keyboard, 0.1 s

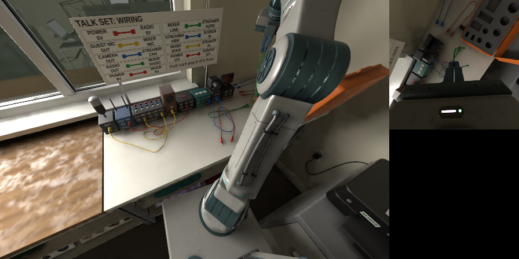R 290 184 612, 14 92 36, 87 6 -50, 3. Base. Camera 548, 0 75 66, 100 0 0

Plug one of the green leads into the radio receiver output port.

> x3
